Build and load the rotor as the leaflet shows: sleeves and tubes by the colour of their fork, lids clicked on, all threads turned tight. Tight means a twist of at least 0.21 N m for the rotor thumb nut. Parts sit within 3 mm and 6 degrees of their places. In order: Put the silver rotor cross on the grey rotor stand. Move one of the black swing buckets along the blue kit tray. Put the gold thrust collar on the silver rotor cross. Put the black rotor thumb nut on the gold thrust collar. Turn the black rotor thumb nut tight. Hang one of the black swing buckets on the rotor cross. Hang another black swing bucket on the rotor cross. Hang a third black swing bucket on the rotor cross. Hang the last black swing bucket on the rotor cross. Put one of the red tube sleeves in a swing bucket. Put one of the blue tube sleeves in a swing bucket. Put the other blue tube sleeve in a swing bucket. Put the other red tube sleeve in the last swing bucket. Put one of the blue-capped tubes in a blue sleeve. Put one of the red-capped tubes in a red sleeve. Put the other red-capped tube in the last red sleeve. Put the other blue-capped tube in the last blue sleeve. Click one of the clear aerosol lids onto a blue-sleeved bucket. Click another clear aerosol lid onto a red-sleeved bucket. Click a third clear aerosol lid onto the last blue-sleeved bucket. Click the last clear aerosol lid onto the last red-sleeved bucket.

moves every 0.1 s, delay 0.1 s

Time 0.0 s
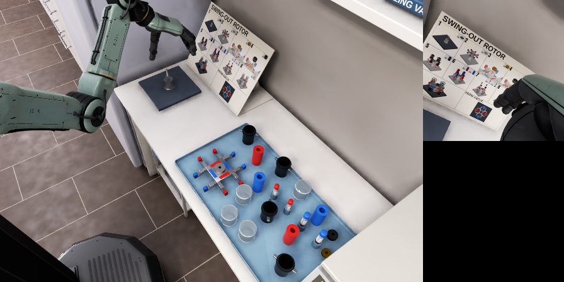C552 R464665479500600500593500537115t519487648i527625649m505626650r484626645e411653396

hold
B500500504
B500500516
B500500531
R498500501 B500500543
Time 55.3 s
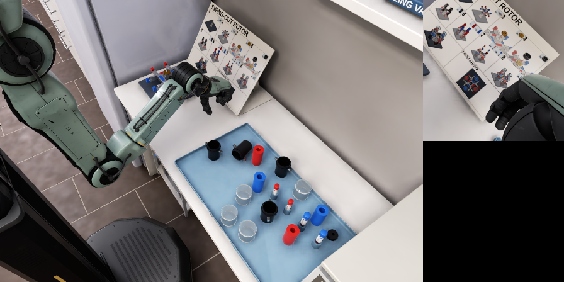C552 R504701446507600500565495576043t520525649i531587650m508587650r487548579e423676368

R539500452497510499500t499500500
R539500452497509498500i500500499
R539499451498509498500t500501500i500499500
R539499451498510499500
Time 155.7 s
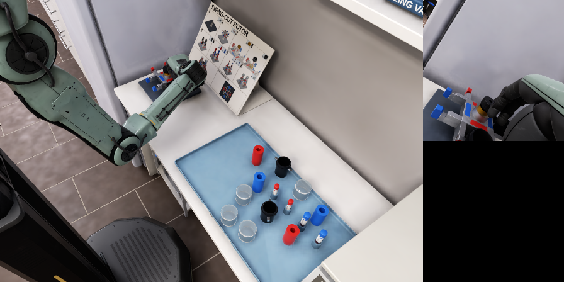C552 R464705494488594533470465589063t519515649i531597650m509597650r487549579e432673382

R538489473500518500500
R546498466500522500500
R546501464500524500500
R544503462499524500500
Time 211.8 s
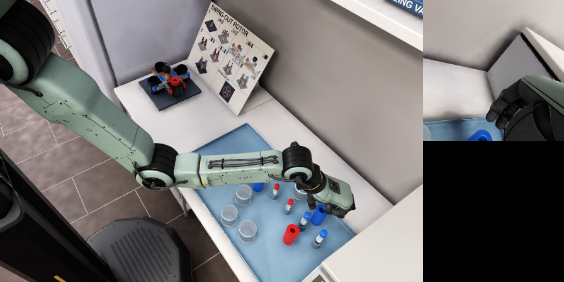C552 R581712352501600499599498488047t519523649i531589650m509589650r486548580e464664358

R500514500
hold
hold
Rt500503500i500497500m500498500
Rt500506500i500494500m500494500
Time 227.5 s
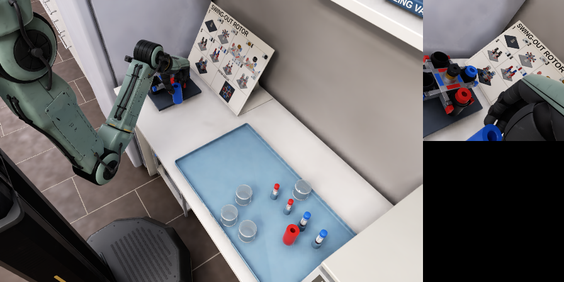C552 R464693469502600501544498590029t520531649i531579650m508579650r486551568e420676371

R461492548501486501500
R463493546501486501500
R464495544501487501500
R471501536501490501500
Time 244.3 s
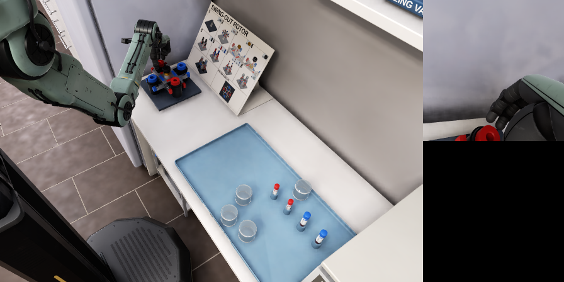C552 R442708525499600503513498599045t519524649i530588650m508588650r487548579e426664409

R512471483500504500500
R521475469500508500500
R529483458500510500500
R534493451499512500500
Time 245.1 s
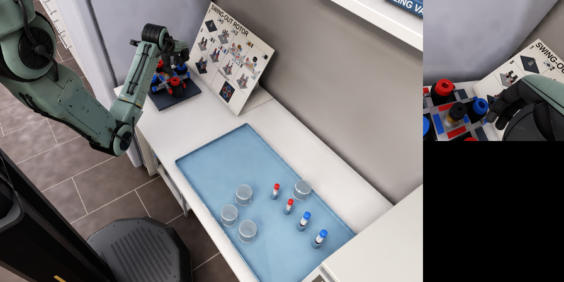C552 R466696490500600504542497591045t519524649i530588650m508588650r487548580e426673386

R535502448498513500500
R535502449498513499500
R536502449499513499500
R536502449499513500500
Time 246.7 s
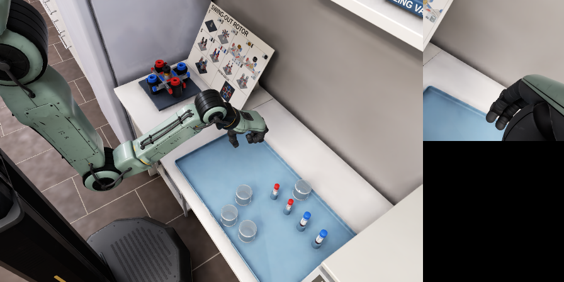C552 R530698400501600502594498535045t519524649i530588650m508588650r487548580e426676364

R536501448499513499500
R536501448499513500500
R536501448499513500500
R536502449498513499500
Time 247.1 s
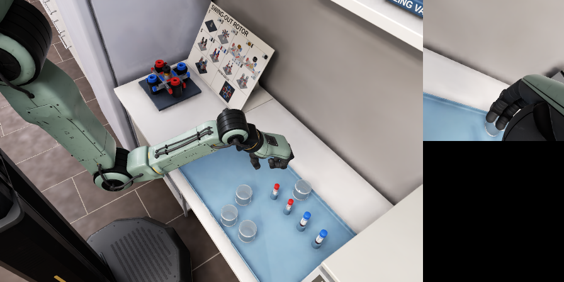C552 R546698377501600502599499516045t519524649i530588650m508588650r487548580e437674363

R536502449498513499500
R535501450499513499500
R533501452499512499500
R528501458499511500500
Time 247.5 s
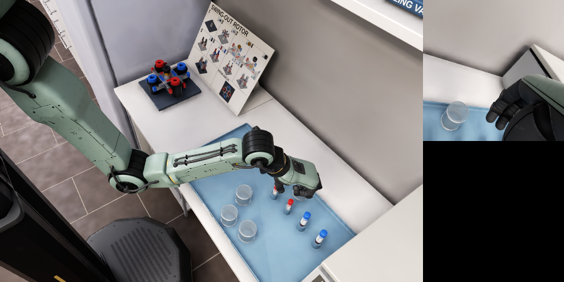C552 R561699356502600501600498497045t519524649i530588650m508588650r487548580e449671359

R522501468499509500500
R514500480499505499500
R506500492
hold
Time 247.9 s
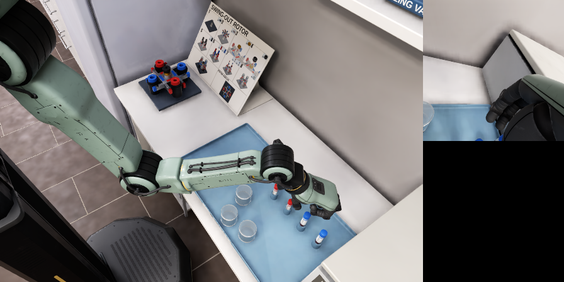C552 R568699346501600500599499488045t519524649i530588650m508588650r487548580e455668356

R500500500
hold
R500508500t500504500i500496500m500496500
R499521499t500505500i500495500m500494500
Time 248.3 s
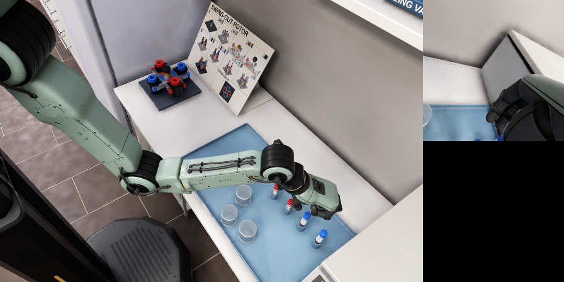C552 R568701346502600500599498488043t520524649i530587650m508587650r487548580e454669356

R499528499499501500500t500505500i500495500m500494500
R500526500t500504500i500496500m500496500
R500519501t500501500i500499500m500499500
Rt500505499i500497499m500497499r500500499
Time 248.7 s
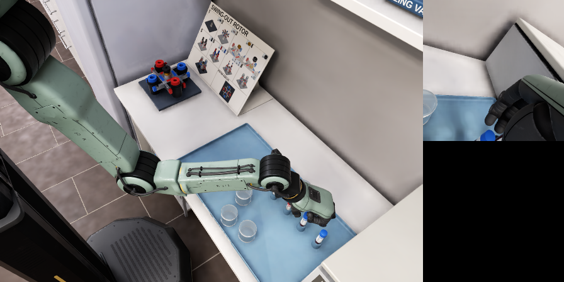C552 R568711346502600499599498488032t520530649i530581650m508581650r487548580e452670357

R500501500t500501500i500499500m500499500r500500501
Rt500501500m500499500r500500501
Rt500505499i500497500m500498499r500500498
Rt500502500i500497500m500497500r500500499
Rt500503500i500495500m500496500
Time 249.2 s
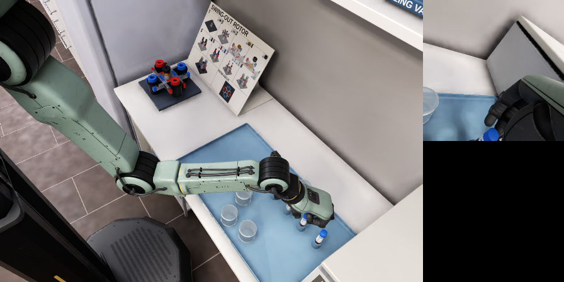C552 R568712346502600499599498488025t520534648i530579650m508578649r487548579e452670357

Rt500502501i500496500m500496501r500500501
R499500500t500503500i500495500m500495500
Rt500504500i500495500m500495500
R500500500t500504500i500495500m500495500
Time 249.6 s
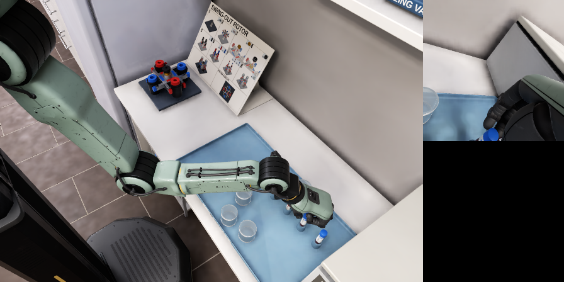C552 R567712346502600499599498488017t520536649i530573650m508573650r487548579e452670357

Rt500504500i500495500m500495500
Rt500499500i500499500m500495500
Rt500502499i500498499m500499499
Rt500507498i500497499m500499499r500500499
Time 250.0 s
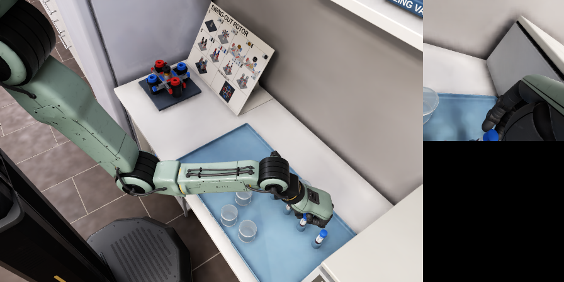C552 R567712346502600499599498488013t520537649i531570650m508568650r487548579e452670357

Rt500510498m500499499r500500496
Ri499497499m500497499
R500491500i499496498m499496498r500500496
R500474500r500500497
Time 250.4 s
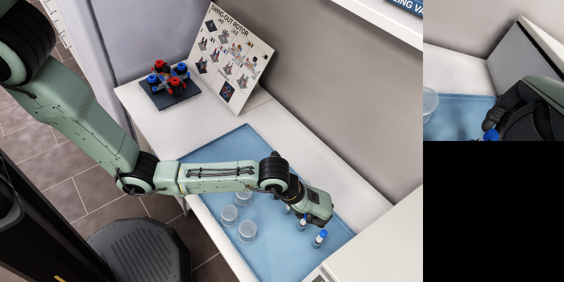C552 R567712346502600499599498488011t520540649i531570650m508569650r487548576e452670357

R497460505500498500500t501507498i499495499r500500497
R491452515500496500500t501508498r500501497
R484456529500494500500t501509497m500495498r500501497
R477469542500491501500t501510497i499494498r500501497
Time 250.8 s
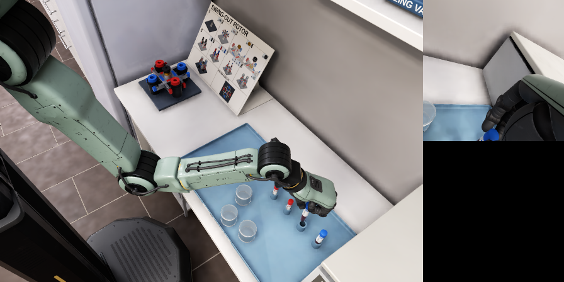C552 R565693350503600499600497492010t520540649i531569650m508569650r487549572e453669358

R472483550500488501500r500501497
R470491553500487501500
R468497554501487501500
R468499554501487501500r500501499
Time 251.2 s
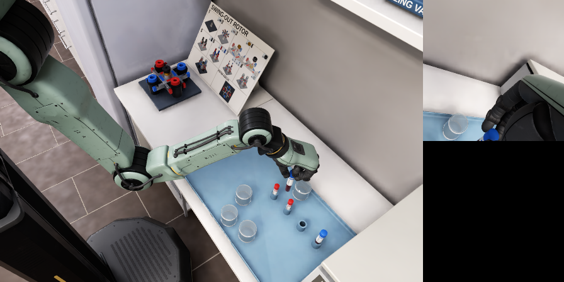C552 R552686372503600499600497509009t520540648i531569650m508569650r486550568e445672363

R469500554501488501500
R469500555501488501500
R469500554500487501500
R469499554500487501500
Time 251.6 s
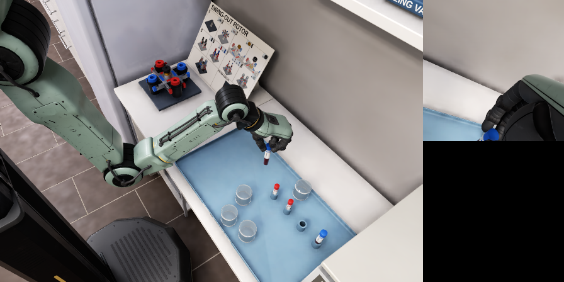C552 R538686396503600500596498527009t520540648i531569650m508569650r486551568e437674367

R469500555501487501500
R469500555501487500500
R469499554501487500500
R469499554501487501500
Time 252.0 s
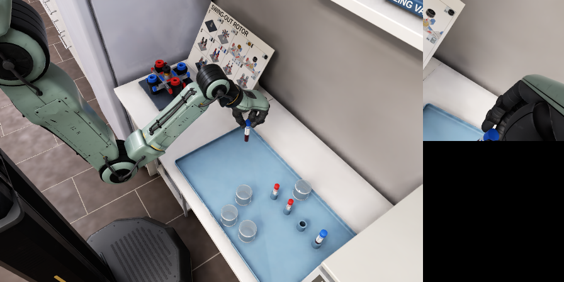C552 R524685420503600500589498545009t520540648i531569650m508569650r486551568e433675371

R469500554501487501500
R469500555501487501500
R469500555501488501500
R469499554501488500500
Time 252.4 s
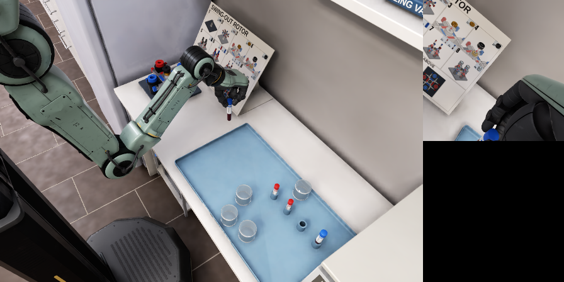C552 R511685444502600500579498562009t520540648i531569650m508569650r486551568e432674376

R468500554501487500500
R468500555501487501500
R469499555501487501500
R470499555501487500500
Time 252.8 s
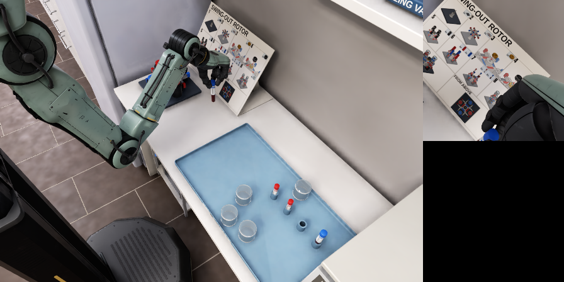C552 R496685467502600501566498575009t520540648i531569650m508569650r486551568e433672385

R469499554501487500500
R468499554501488501500
R468499555501488501500
R469499555501487500500
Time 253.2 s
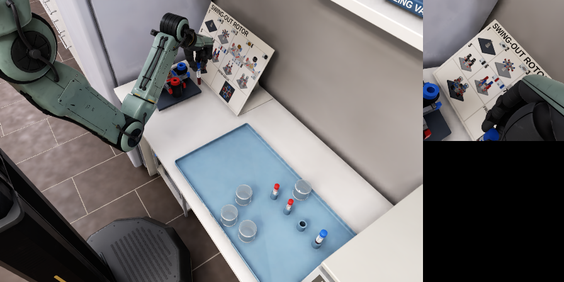C552 R482684491501600501550498586009t520540648i531569650m508569650r486551568e434668398

R470499553501487500500
R472499550501488500500
R476502541501491500500
R483506528501494501500
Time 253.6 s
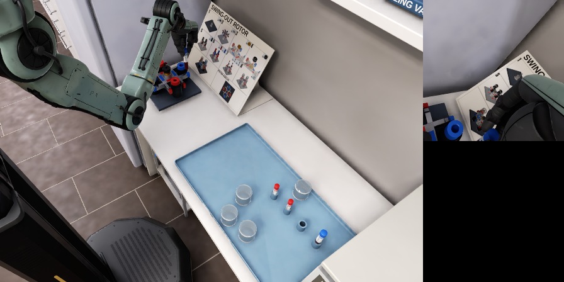C552 R471684511502600501535499594009t520540648i531569650m508569650r486551568e435663408

R491506515501496501500
R497503506
hold
R500501500501500500500
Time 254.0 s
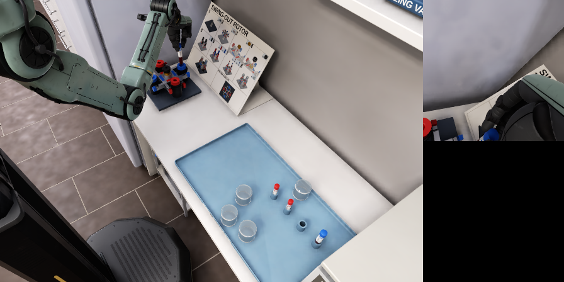C552 R466686520501600501529499596009t520540648i531569650m508569650r486551568e434660413

R500500500
R500501499502500500500
R499502499505500500500
R499506499505500500500
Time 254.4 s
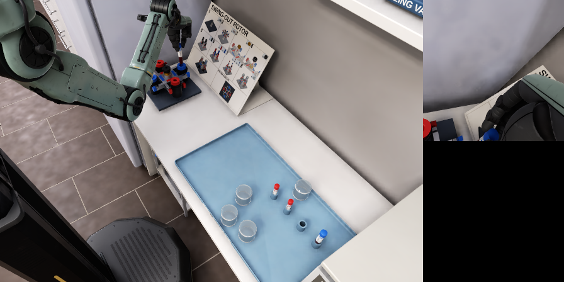C552 R466686519501600504529496596009t520540648i531569650m508569650r486551568e434662411

R500513499
R500521499
R500524500
R500526500
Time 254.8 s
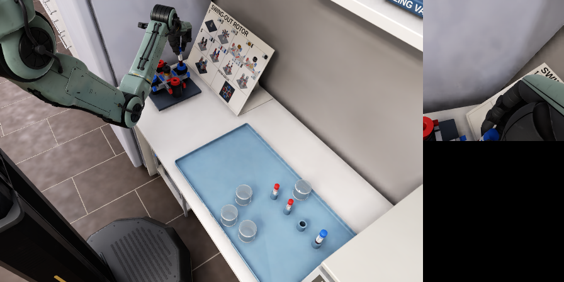C552 R466692519501600507529493595009t520540648i531569650m508569650r486551568e433663408

R500525499
R500522499
R501517500
R500511500t500509498i498493498
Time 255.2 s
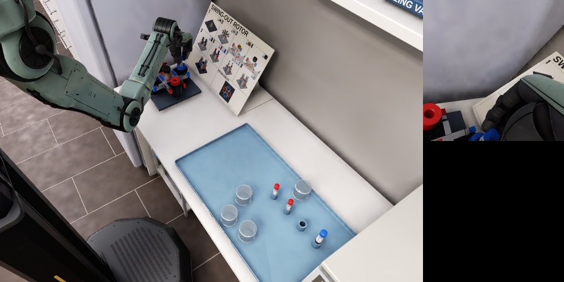C552 R466704519501600507529493595009t520540648i531569650m508569650r486551568e432665406

R500505500
hold
hold
hold
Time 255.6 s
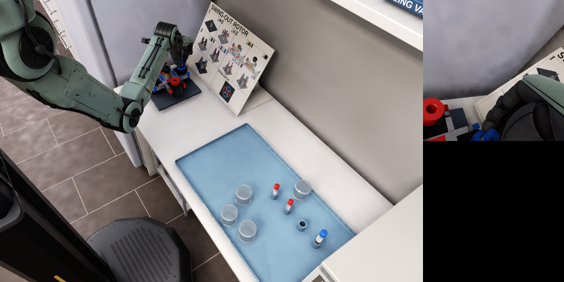C552 R466706519501600507529493595010t520540649i530569650m508568650r486551568e432665405

Rt500507498i499495498m500497499
Rt500503499i500498499m500499499
Rt500499500i500501500m500501500
hold
Rt500499500i500501500m500501500
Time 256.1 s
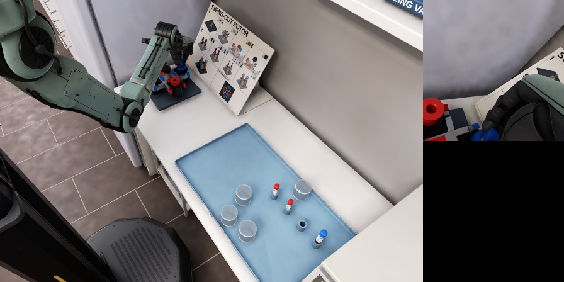C552 R466706519501600507529493595012t520538649i531570650m508569650r486551568e432665405

Rt500499500i500501500m500501500
Rt500497500i500503500m500503500
Rt500494500i500509500m500509500r500499503
Rt500493500i500510500m500510500r500498507
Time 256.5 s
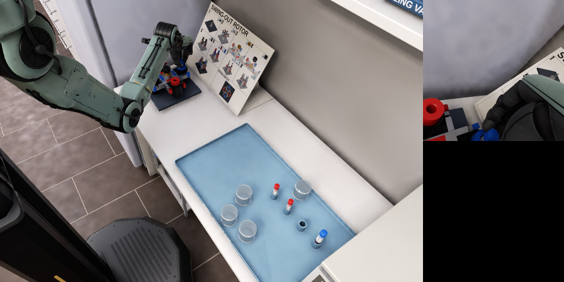C552 R466706519501600507529493595017t519536649i531572650m508572650r486551568e432665405

Rt500496500i500506500r500497508
Rt500499500m500502500r500499507
Rt500501500r500500505
Rr500500503
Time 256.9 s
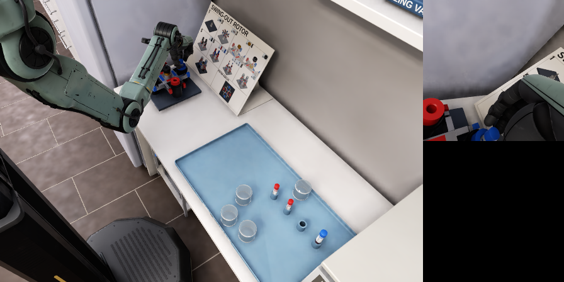C552 R466706519501600507529493595030t519531649i531580650m508581650r487549577e432665405

R500499500
Rr500500501
hold
R500498500
R500489499
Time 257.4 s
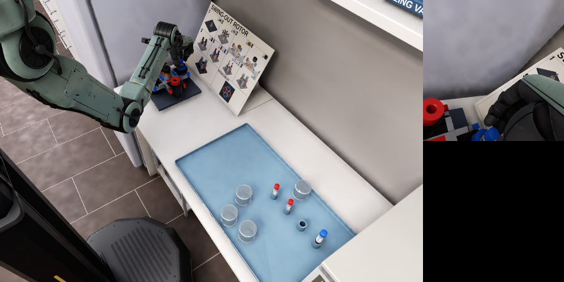C552 R466705519501600507529493595029t519532649i531580650m508580650r487549580e432665405

R501481497
R508479486500503500500
R515482473500507500500
R522491460499510500500
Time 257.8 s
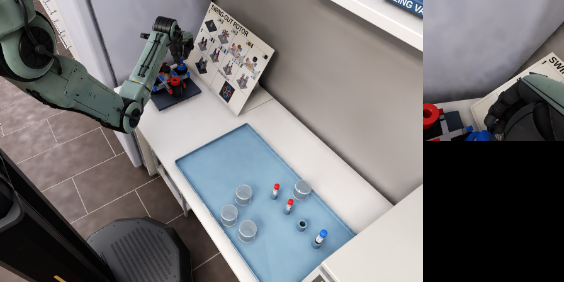C552 R467699517501600508531492595029t519532649i531580650m508580650r487549580e432666404

R527499452499511500500
R529503449499512500500
R529503449499512500500
R529504449498512500500
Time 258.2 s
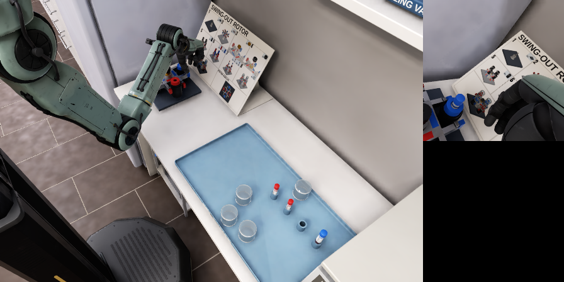C552 R479697497502600507546493588029t519532649i531580650m508580650r487549580e431671392

R529504449498513500500
R529504449499513500500
R529504449499512500500
R528504449498512500500
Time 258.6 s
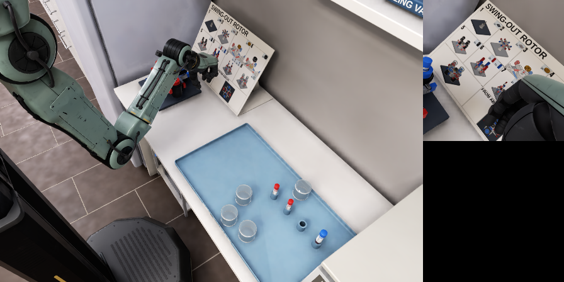C552 R493698472503600506564493577029t519532649i531580650m508580650r487549580e427675377

R529503449498512500500
R529503449499513500500
R529504449499513500500
R529504449499512500500
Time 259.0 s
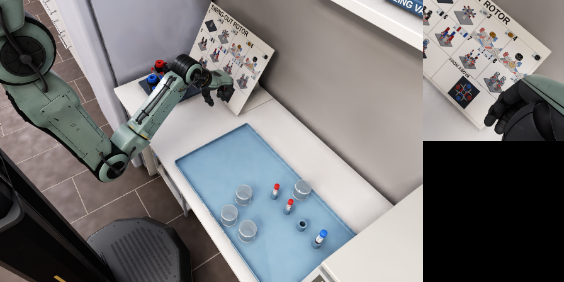C552 R506699449503600504577495563029t519532649i531580650m508580650r487549580e425676369

R529504448499512500500
R529503449498513500500
R529504449498513500500
R529504449499512500500
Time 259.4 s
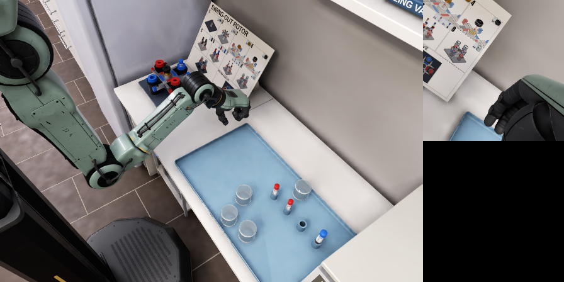C552 R517701429503600503586495550029t519532649i531580650m508580650r487549580e424676366

R529504449499512500500
R529503449499513500500
R529503449498513500500
R530504448498512500500
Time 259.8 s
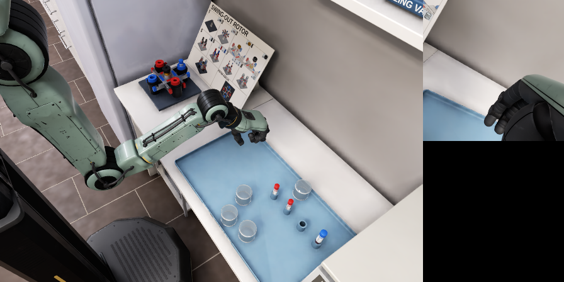C552 R532702404503600502595497531029t519532649i531580650m508580650r487549580e427676365

R530503449499512500500
R527503452499512500500
R525503456499511500500
R520503465499509500500
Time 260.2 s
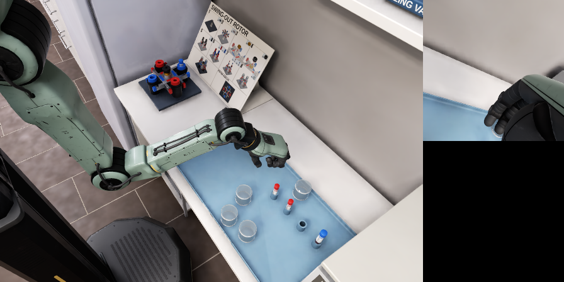C552 R544704383502600501599498514029t519532649i531580650m508580650r487549580e434675363

R515501474499506500500
R508501486499503500500
hold
hold
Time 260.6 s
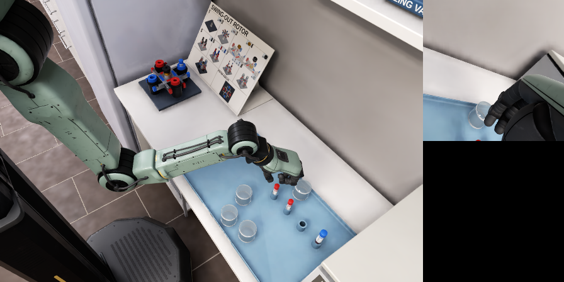C552 R550704373502600500600498506029t519532649i531580650m508580650r487549580e437674363

hold
hold
R500514500t500501500i500498500m500499500
R500527500
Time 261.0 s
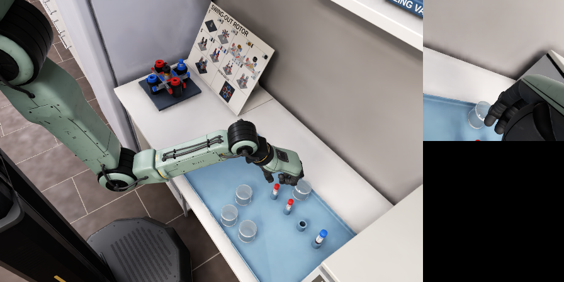C552 R550705373502600500600498506029t519532649i531580650m508580650r487549580e436674363

R500529500t500501500
R500524500
R500514500
hold
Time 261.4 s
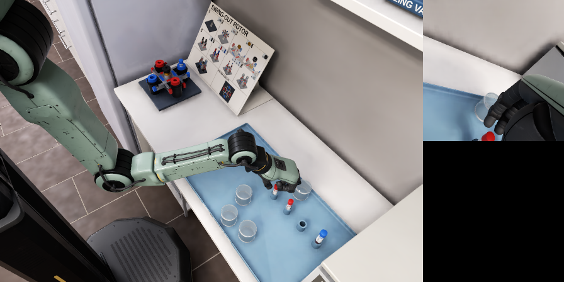C552 R550717373502600500600498506027t519533649i531578650m508579650r487549580e434675362

hold
hold
Rt500502500i500497500m500498500
Rt500505500i500494500m500495500
Rt500505500i500493500
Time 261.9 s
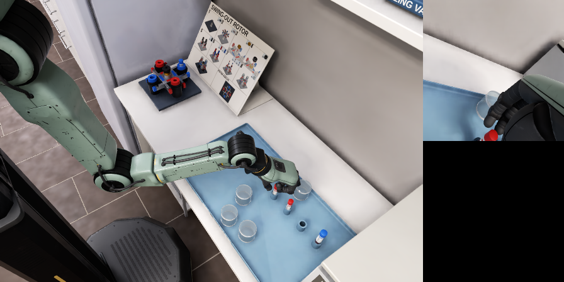C552 R550717373502600500600498506024t520534649i531577650m508578650r487549580e434675362

Rt500505500i500493500m500495500
Rt500505500i500493500m500495500
Rt500504500i500493499m500495500
Rt500505500i500493499m500495500
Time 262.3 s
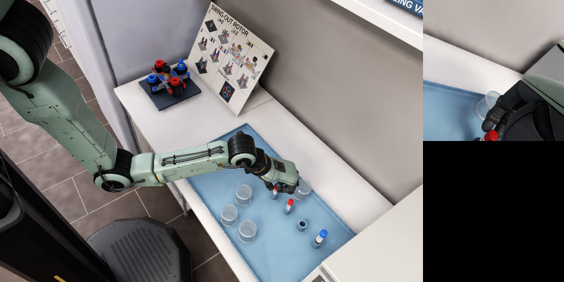C552 R550717373502600500600498506010t520540649i531568651m508571650r487549580e434675362

Rt500500499i500498499m501495500
Rm501495500
Rt501506499i499497499m500499499
Rt501511498i499495499m499499499r500500498
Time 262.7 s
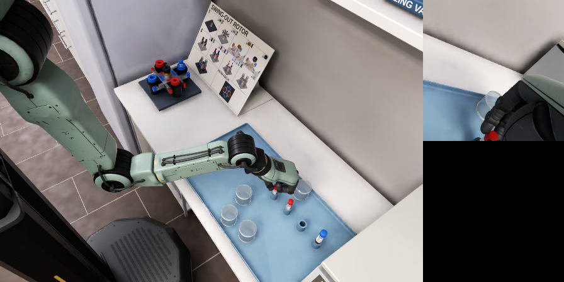C552 R550717373502600500600498506008t519539649i531566650m509567650r487549580e434675362

Rt501512498r500500496
R500498500t501509497i498494498m500497498
R500484500t501508498r500500497
R498468503500499500500m500496498r500500497
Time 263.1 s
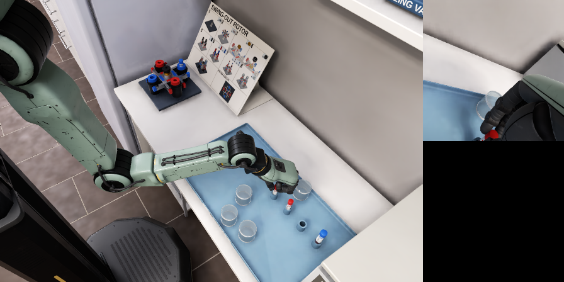C552 R550716373502600500600498506006t519542649i531566651m508568650r487549576e435675362

R487467517500495500500t501509498r500500497
R475474534500490500500t501510497i499494498m500496498r500501497
R468483545500487501500t501511497i499493498m500495498r500501497
R465490549500486501500r500501497
